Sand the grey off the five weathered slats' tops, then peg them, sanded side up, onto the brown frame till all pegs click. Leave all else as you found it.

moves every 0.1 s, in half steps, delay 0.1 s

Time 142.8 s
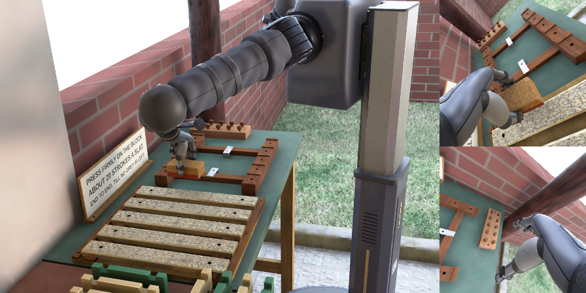C523 R526605672500600500417500555096t515488623i521606624m504606625r487607622l472604602e614580697 L466655574500600500470500405048t512486624i524423625m507423625r490457556l478458551e467578477

L503500508
hold
hold
hold
B500500493
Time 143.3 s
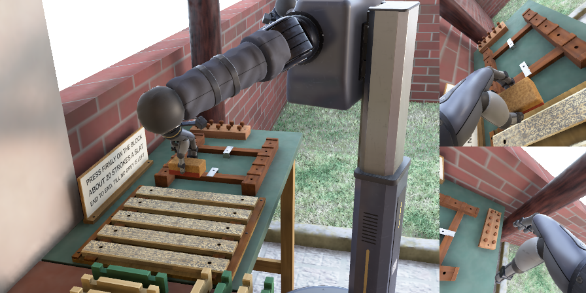C523 R526605671500600500417500555096t515488623i521606624m504606625r487607622l472604602e614579697 L467655576500600500470500404048t512486624i524423625m507423625r490457556l478458551e465579480

B500500479
R502500501 B500500461
L502498504 B500500447
R505500504 B500500440
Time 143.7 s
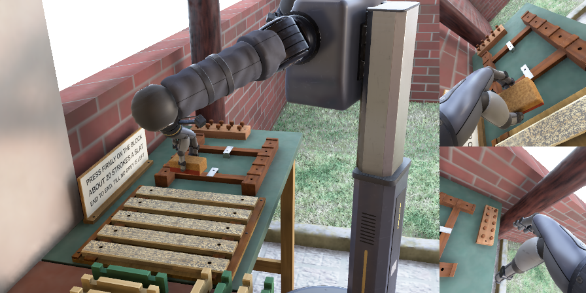C523 R533605674500600500420500560096t515488623i521606624m504606625r487607622l472604602e623579694 L467655582500600500465500406048t512486624i524423625m507423625r490457556l478458551e461579487

B500500440
R501500498 B500500447
B500500460
B500500477
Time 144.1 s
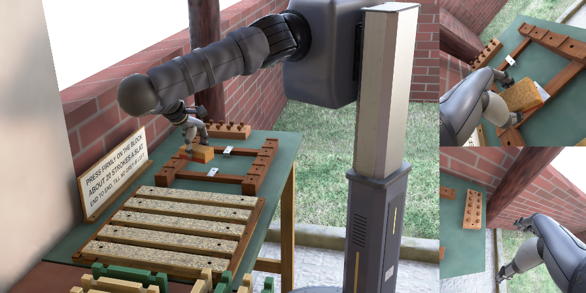C523 R554605681500600500432500573096t515488623i521606624m504606625r487607622l472604602e646579684 L473655602500600500448500414048t512486624i524423625m507423625r490457556l478458551e449579509

R497500497 L497500497
R496500499
hold
L501500498
